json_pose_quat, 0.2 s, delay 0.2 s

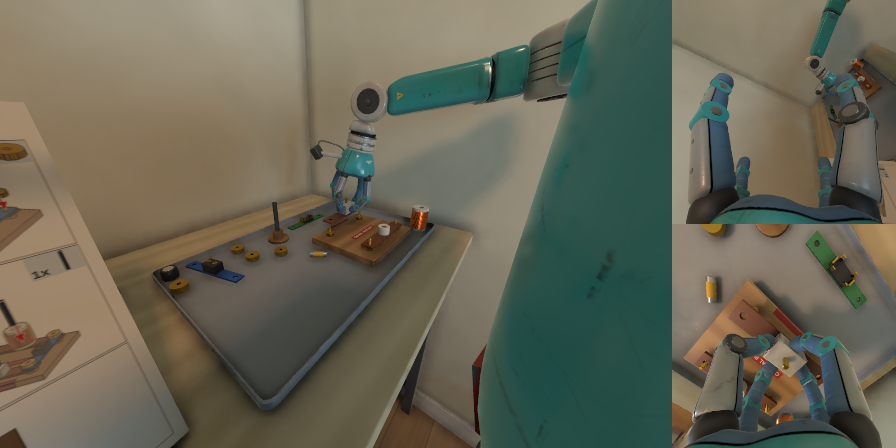R 424 -474 77, 17 10 -98, 2 -99 -10, 32, tips 0 -22 123, 18 0 121, 0 24 122, -16 0 120. L 339 -20 424, 28 -96 -7, -92 -25 -29, 126, tips 0 73 123, 73 0 123, 0 -73 123, -73 0 123. Base. Head -51 24. Camera 134 -72 250, 57 -71 -41, -78 -62 0
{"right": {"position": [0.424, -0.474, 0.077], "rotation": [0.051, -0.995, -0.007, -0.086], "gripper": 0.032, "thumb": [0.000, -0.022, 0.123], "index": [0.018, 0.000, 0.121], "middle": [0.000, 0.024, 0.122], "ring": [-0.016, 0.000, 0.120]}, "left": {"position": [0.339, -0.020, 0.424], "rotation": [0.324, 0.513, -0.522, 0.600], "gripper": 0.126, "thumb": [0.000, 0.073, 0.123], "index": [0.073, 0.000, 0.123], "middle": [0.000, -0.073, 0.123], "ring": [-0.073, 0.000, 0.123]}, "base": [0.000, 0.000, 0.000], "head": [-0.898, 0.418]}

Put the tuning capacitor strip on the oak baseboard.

{"right": {"position": [0.423, -0.475, 0.071], "rotation": [0.057, -0.995, 0.014, -0.075], "gripper": 0.017, "thumb": [0.000, -0.004, 0.114], "index": [0.001, 0.001, 0.112], "middle": [0.000, -0.002, 0.108], "ring": [-0.001, 0.000, 0.111]}, "head": [-0.896, 0.416]}
